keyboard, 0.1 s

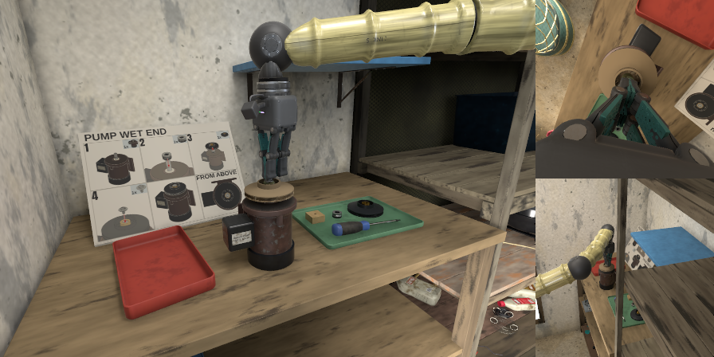R 10 161 578, 0 100 0, -59 0 81, 0. Camera 365, -1 30 95, 100 3 0

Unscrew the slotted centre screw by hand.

> r2 w1 z18
